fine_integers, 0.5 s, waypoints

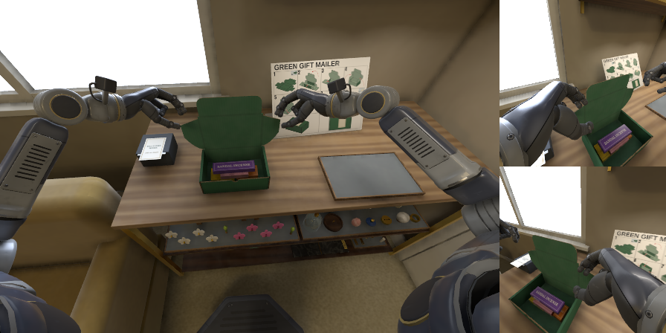R 583 -126 245, 4 66 -75, 95 20 23, 29, tips 15 26 123, 24 70 125, 6 70 124, -10 40 65, -21 39 59. L 576 171 265, 8 -66 -75, -96 14 -23, 36, tips 16 -21 125, 24 -72 126, 6 -72 125, -10 -40 66, -21 -39 59. Base. Head -3 50. Camera 111 -4 598, 64 -3 -77, -5 -100 0
58334,-12605,24486,-15701,-20984,-8369,2932,1532,2565,12339,2354,6966,12472,603,7029,12438,-995,3996,6506,-2133,3915,5885,57620,17122,26543,16354,-20622,8600,3629,1552,-2087,12451,2351,-7184,12555,621,-7249,12504,-962,-4025,6618,-2100,-3908,5941,0,0,0,-527,8710

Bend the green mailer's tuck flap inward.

65301,-10928,28174,-16233,-18634,-9883,3621,1501,2148,12442,2356,7257,12553,608,7285,12531,-985,4014,6667,-2089,3910,5922,64279,16869,28034,17087,-18108,10143,3661,1571,-2055,12446,2349,-7189,12553,618,-7254,12501,-964,-4026,6597,-2159,-3905,5957,18,-21,0,-525,8709
